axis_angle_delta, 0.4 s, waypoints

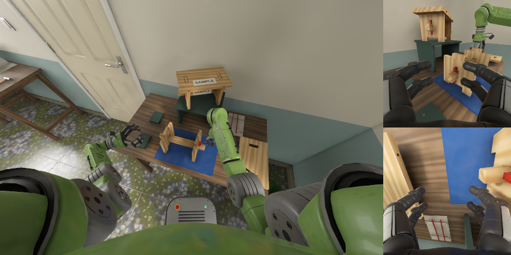R 455 -166 120, -6 -17 -98, 40 90 -18, 85, tips 19 -50 147, 18 50 147, -18 51 147, -18 -51 147. L 506 302 174, 42 -91 0, -91 -42 0, 56, tips 18 36 136, 18 -36 136, -18 -36 136, -18 36 136. Base. Camera 104 1 831, 55 -1 -83, -1 -100 0

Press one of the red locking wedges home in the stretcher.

right position: -2.0 2.1 1.3; rotation: 0.10 -0.10 -0.99 21.4; gripper: 7.3; thumb: 0.0 0.5 0.0; index: 0.0 -0.7 0.0; middle: 0.0 -0.7 0.0; ring: 0.0 0.7 0.0
left position: 0.0 0.0 0.0; gripper: 5.6; thumb: 0.0 -0.1 0.0; index: 0.0 0.0 0.0; middle: 0.0 0.0 0.0; ring: 0.0 0.0 0.0
base: 0.0 0.0 0.0
